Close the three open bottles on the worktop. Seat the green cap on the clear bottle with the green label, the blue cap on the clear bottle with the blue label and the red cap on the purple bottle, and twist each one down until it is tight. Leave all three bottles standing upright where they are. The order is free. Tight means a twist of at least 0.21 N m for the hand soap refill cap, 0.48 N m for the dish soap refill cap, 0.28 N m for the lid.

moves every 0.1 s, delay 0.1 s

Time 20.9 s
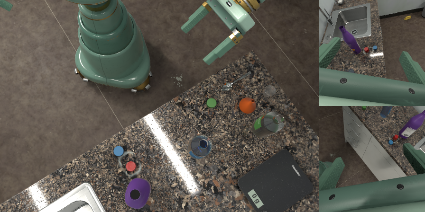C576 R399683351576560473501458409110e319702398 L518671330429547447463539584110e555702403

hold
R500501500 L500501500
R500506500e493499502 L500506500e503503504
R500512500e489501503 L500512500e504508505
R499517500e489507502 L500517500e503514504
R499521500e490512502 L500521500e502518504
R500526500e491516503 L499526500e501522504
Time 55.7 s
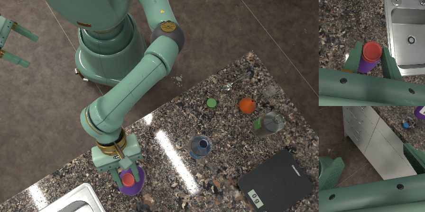C576 R399730351576560474502458409110e304738395 L479710253521576438406500467035e505692344

hold
L500499501
hold
hold
L502499495
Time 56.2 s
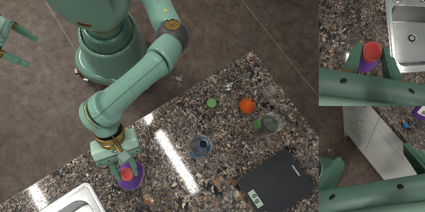C576 R399730351576560474502458409110e304738395 L478711256521576439406500467035e507691345

L504500489
L506501484
L507502481
L507506481
L506508483
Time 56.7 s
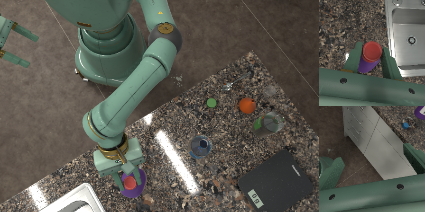C576 R398730351576560473501458409110e304738395 L481712248521576439406500467035e500693342

L505510488
L503509494
L501506498
hold
L500499501
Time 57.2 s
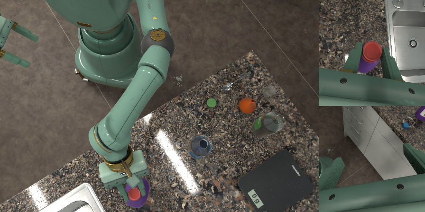C576 R399730351576560474502458409110e304738395 L483717243521576439406500467035e497696341

hold
hold
L500501501
L500503501
L500504501
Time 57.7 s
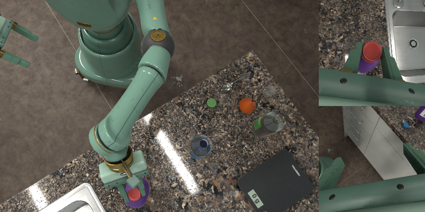C576 R398730351576560474502458409110e304738395 L483718243521576439406500467035e498697341

L500504501
L500505501
L500505501
L500504501
L500499501
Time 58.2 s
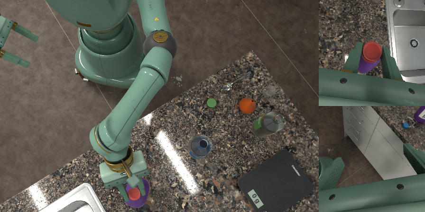C576 R398730351576560473502458409110e304738395 L483720243521576438406500467035e499698341

L501498500
hold
L500499501
hold
hold
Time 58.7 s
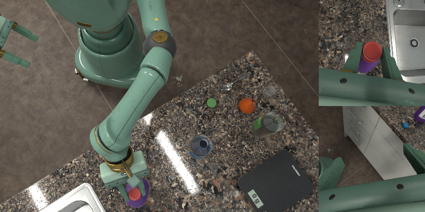C576 R398730351576560474502458409110e304738395 L483720243521576439406500467035e499698341

L500504500
L500509499500502500500
L500510499501510500500
L501511497501519500500
L501512496502528500500
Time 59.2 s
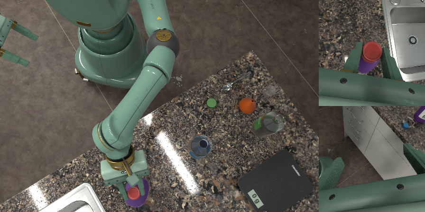C576 R398730352576560473501458409110e304738395 L482720243515575436403500477035e501698341

L500512497502535500500
L500512497502537500500
L501512497502536500500
L501513498502531499500
L500512498502525499500
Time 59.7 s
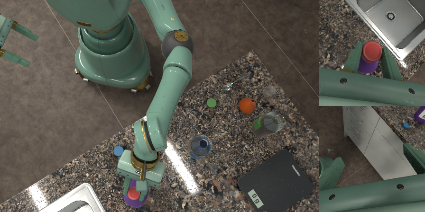C576 R398730352576560473501458409110e304738395 L482720243474575439407499538035e511703343

L501507499502515499500
L501502499
L502501500
L501501501
hold
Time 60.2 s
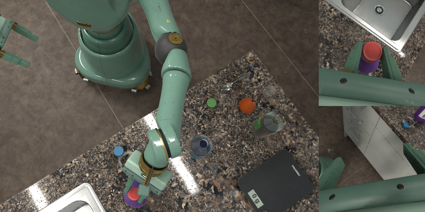C576 R398730351576560474502458409110e304738394 L482720243464575445416499554035e507702341

hold
L500499500500500500500
hold
L500499501
hold
hold
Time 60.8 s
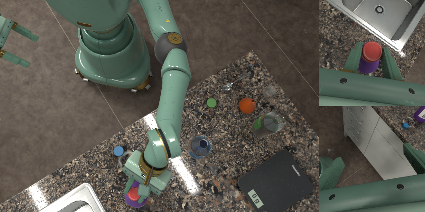C576 R398730351576560474502458409110e304738395 L482720243464575445416499554035e507702341

L500499501500500500531
L500500501
hold
hold
hold
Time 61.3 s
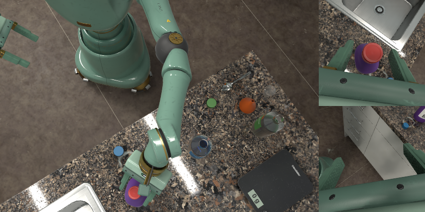C576 R398730351576560473502458409110e304738395 L482720243464575445416499554066e507702342

L500500500500493499500
L501500500499483499500
L502500500497472500500
L502500500495464500500
L501500500494460500500
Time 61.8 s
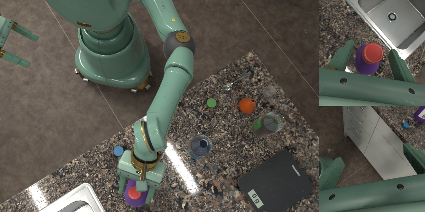C576 R399730351576560474502458409110e304738395 L482720243489574433402502518066e513702344

L501500500494459500500
L502499500494459500500
Re500501500 L502500501495459499500e452486491
L502500501496461498500e441487492
L502499502496467497500
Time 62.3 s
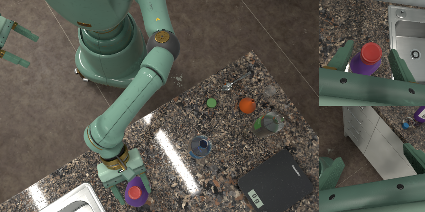C576 R399730351576560474502458409110e305738395 L483721242536567435412502453066e501698341

Re500500500 L501498503497478498500e448500498
L500499503499490499500
hold
hold
L500499501500500500460
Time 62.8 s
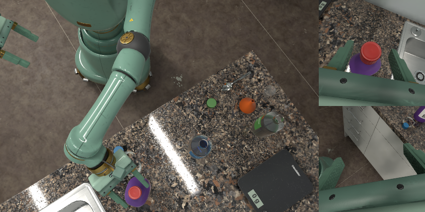C576 R399730351576560474502458409110e305738395 L484721243554564445428502431066e481697339

L500500501500500500460
L501501502500500500460
L501501503500500501490
L501501502501500501490
L501501501501500500490
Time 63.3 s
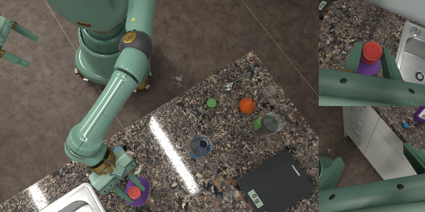C576 R399730351576560473502458409110e305738395 L484721244553564445428501431035e483696340

L500501500
L500506500
L500510499501502500500
L501512497501511500500
L500513496502521500500
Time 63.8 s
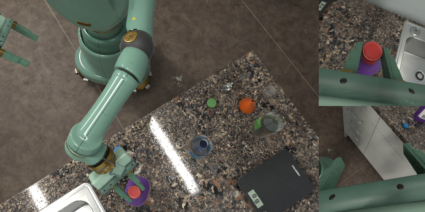C576 R398730352576560473501458409110e305738395 L483721244552563443426501433035e484696340

L501514496502530501500
L500513496502536500500
L499513496502538500500
L499513496502539500500
L499513497502539499500
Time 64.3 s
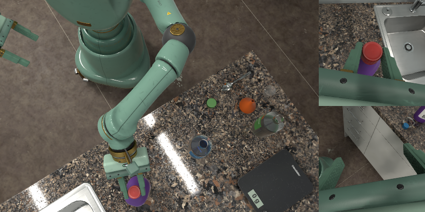C576 R398730352576560473501458409110e305738395 L482721243511563423401501487035e512697345

L500513498502537499500
L500513497502528499500
L500513497502519499500
L501513498502514499500
L501513498502513498500
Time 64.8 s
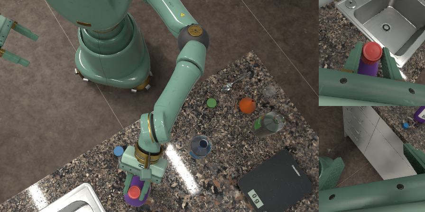C576 R398730352576560473501458409110e305738395 L481720243470563428408500538035e522704348

L501513498502513498500
L501513498502513498500
L501514498502517498500
L501513498502521498500
L501508499502515498500
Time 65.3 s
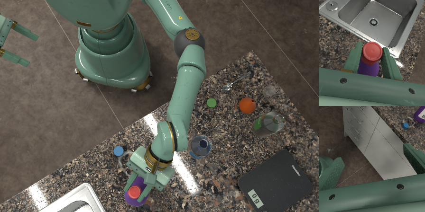C576 R398730352576560473501458409110e305738395 L481720244449563441425500566035e517706345

L502503500
L502502500
hold
hold
hold
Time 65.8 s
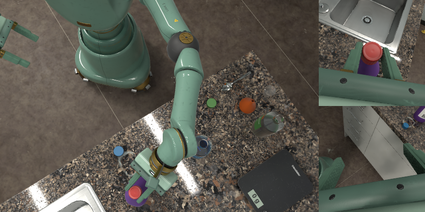C576 R399730351576560473502458409110e305738394 L481720244447563444428500569035e515705344

L501502500501500498531
hold
hold
hold
L500499501500498500500
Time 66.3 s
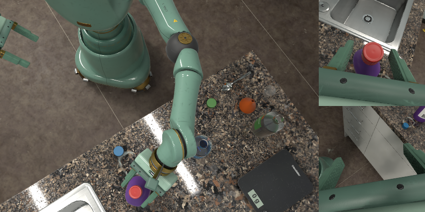C576 R399730351576560474502458409110e305738395 L481721243447565445428501569066e514705344

L501499500500489500500
L502500500500479499500
L502499500500470500500
L502498500499464500500
L501499500499462500500
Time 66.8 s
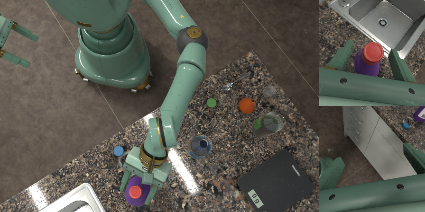C576 R399730351576560474502458409110e305738395 L482721243470565430408501540066e521704347

L501499500499461500500
L502499500499461500500
L503499501500460500500
L503499502500460500500
L502499502500461500500
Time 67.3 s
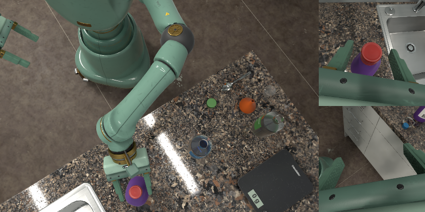C576 R399730351576560474502458409110e305738395 L484721243529564429407502463066e505694343

L501500502500465500500
L500500503500472500500
L500500504500484500500
L500500503500494500500
hold
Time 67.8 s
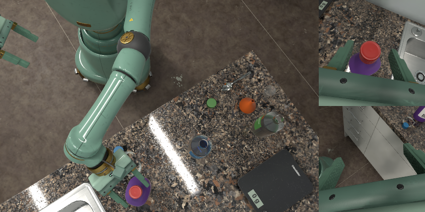C576 R398730351576560474502458409110e305738395 L484721243555564446429502430066e482696340

hold
hold
hold
L501499502500500500460
L501499503500500500460
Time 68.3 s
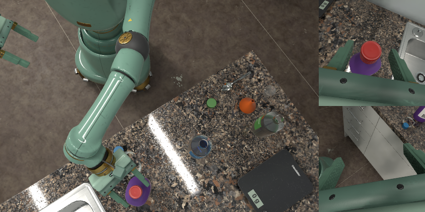C576 R398730351576560473502458409110e305738395 L484721244555564447429502429066e480697339

L501499502500500500460
L500499501500500500465
hold
L500500501
L500505500
L500509499500502500500
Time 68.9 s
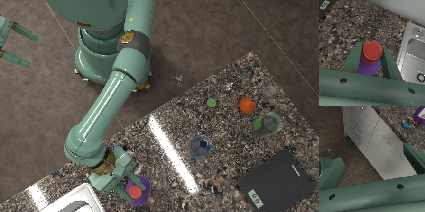C576 R398730351576560474502458409110e305738395 L484721244555564446429502429034e482696340

L500511497501511500500
L500512496501522500500
L500513496501531501500
L499512497502536501500
L499512497502529500500
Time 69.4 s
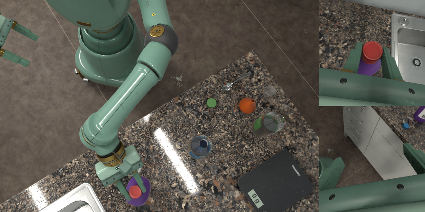C576 R398730352576560473502458409110e305738395 L484721244534563430409501458034e500694342

L500512497502519500500
L500512497502515500500
L500512497502514500500
L500512498502514500500
L500512498502516499500
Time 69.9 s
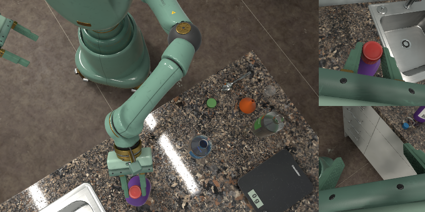C576 R398730352576560473502458409110e305738395 L483721244506562422400501494034e517698347

L499512497502525499500
L499513498503534499500
L500513499503538499500
L500513499503538498500
L499513499502534498500
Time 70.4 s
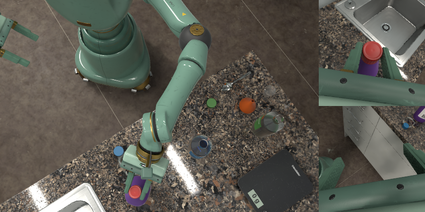C576 R398730352576560473501458409110e305738395 L482721244461562432414501550034e523705348

L499512499502528497500
L500508500502518497500
L500502500
L501501500501501498500
hold
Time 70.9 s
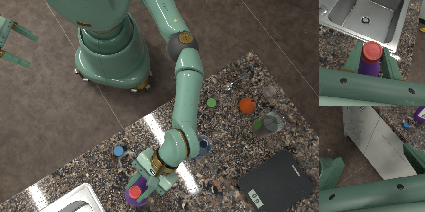C576 R398730351576560474502458409110e305738395 L481720244445563445430501572034e515705344

hold
hold
hold
L501501501500500499532
hold
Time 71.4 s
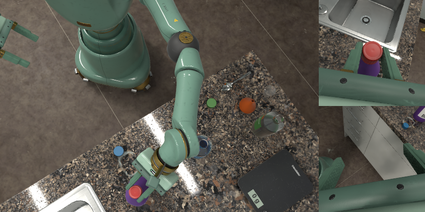C576 R398730351576560473502458409110e305738395 L481720244445563445430501572039e515705344

hold
hold
L499499500501499499500
L500500499501490500500
L501499499500478500500
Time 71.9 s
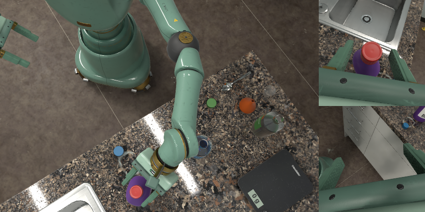C576 R398730351576560473502458409110e305738395 L482721244447564445429501570066e515705344

L502498500500468500500
L502498501500463500500
L501499500500460501500
L501499500500459501500
L502499500499463500500
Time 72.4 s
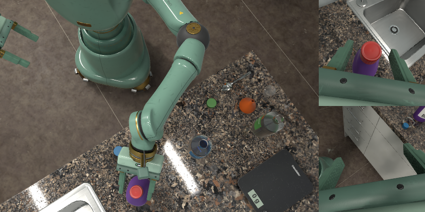C576 R398730351576560474502458409110e305738395 L483721244496565424400501507066e519698348

L502498501499469500500
L502499501500480500500
hold
L501500501500498500500
hold
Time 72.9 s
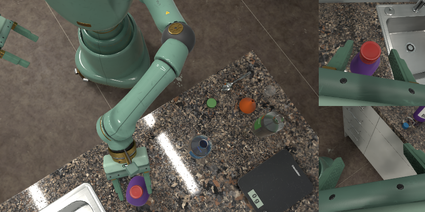C576 R399730351576560474502458409110e305738395 L483721244519564426403502477066e511695345

hold
L501500501501500500460
L502501501501500500460
L502500501500500500460
L501500500500500500490
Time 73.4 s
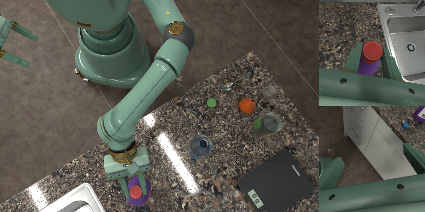C576 R398730351576560473502458409110e305738395 L484721244519564426403502477035e511695345

L501500500500500500490
L500501500500500500490
L500506500
L500511499500501500500
L500514498500508500500
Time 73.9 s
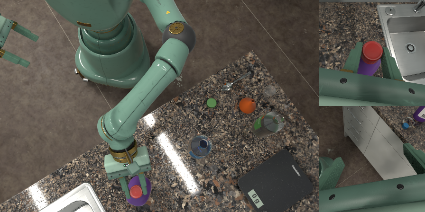C576 R398730352576560473502458409110e305738395 L484721244519564425403501477035e512695345

L500517497501515500500e518509505
L501517497502518500500
L500517497503518500500
L500517497503511500500
L501517497
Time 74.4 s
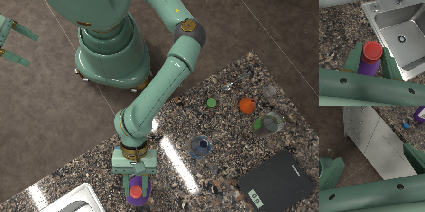C576 R398730352576560473501458409110e305738395 L483721244498562422400501503035e520698348

hold
hold
L501522497503506499500
L501526497503512499500
L501527497504514500500
L502527497505514499500
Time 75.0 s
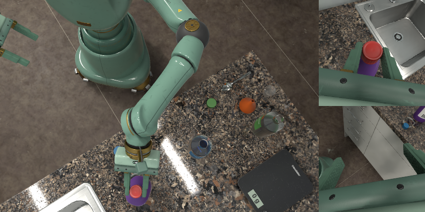C576 R398730352576560473501458409110e305738395 L483721244489561421401501515035e523701349

L502527497506513499500
L502527496506513499500
L503527496505509498500
L503527496
hold
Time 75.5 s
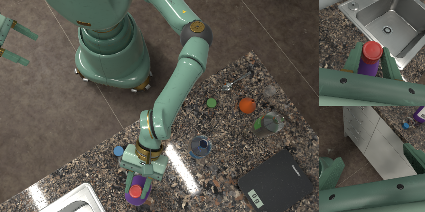C576 R398730352576560473501458409110e305738395 L482721244474560425406500533035e525703350

hold
L502528495506506498500
L501528496506511498500
L501528496506513498500
L501528496506513498500
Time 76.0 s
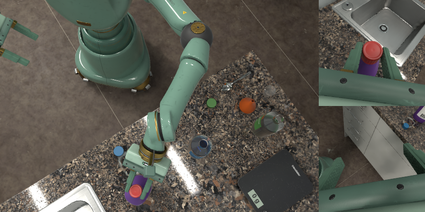C576 R398730352576560473501457410110e305738394 L482721244466560428410500543034e525704349

L501529496505509498500
hold
hold
L501517497506500497500
L501508499
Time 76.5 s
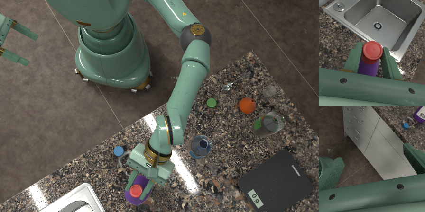C576 R398730352576560473501458409110e305738395 L482721245459561432414500551034e524705349

L501506499
hold
hold
hold
L501500500500500500500
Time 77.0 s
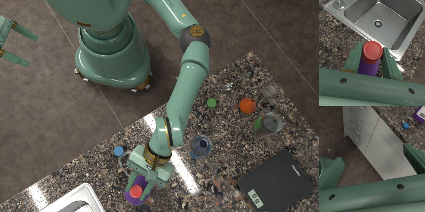C576 R398730351576560473502458409110e305738394 L482721244460562433414499551034e524704348

hold
L500500500
hold
hold
hold
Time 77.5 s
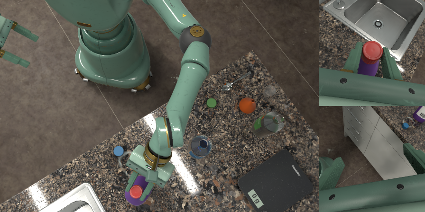C576 R398730351576560473502458409110e305738394 L482721244460562433414499551034e524704348

L500500500500500500528
hold
hold
hold
L500499501501500499500
L500490501502500498500
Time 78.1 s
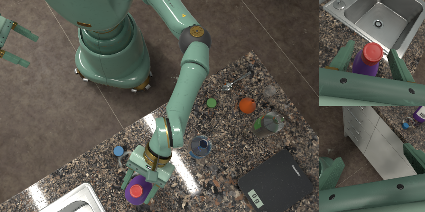C576 R398730351576560473502458409110e305738394 L482721244460562433414499551062e524704348

L500480504502499499500
L504483516504498499500
L509493529505496498500
L511504543507495498500
L509515551509494498500
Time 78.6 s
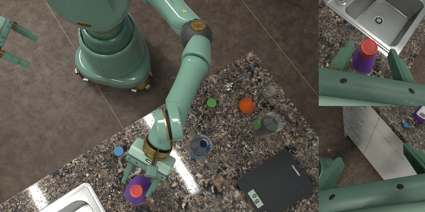C576 R398730351576560474502458409110e305738394 L484715250464567435412499548062e526699351

L502530548510493497500
L493543540510492496500
L486550530510492496500
L481553523510493497500
L477553518509493497500
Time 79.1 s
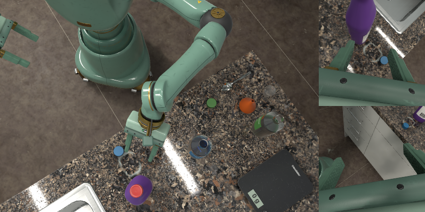C576 R398730351576560474502458409110e305738394 L482735274477580444406497534062e538704360

L473553516509492496500e484504485
L471550513508492496500e478502481
L471547511508492496500
L475542509507493496500
L481530506504495497500
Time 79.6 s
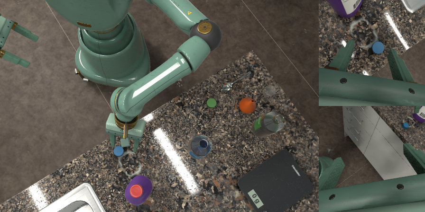C576 R398730351576560473502458409110e305738394 L467762281491589455402500519062e527707350

L489517504502497498500
hold
hold
hold
L500505497500500501500
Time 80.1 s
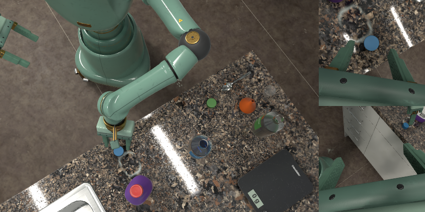C576 R399730351576560474502458409110e305738394 L463769282495591458401502515062e524708348

L499513494
L499520494499501501500
L498523495498501501500
L499522497
L500517499499500501500
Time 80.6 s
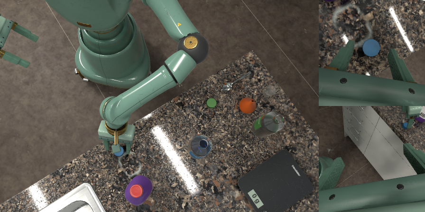C576 R398730351576560473501458409110e305738394 L463776279493590457401500516062e523712346

L500510500
hold
hold
hold
L500500500500500500460
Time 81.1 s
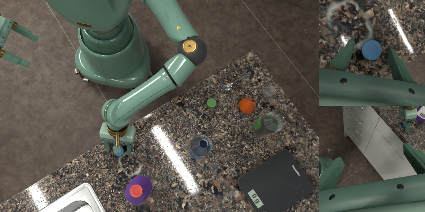C576 R398730351576560473502458409110e305738394 L463781279493590456401500516062e523715346

L500500500500500500460
L500499501500500500460
L500499501500500500490
L507494502500499500490
L519485503500496500490
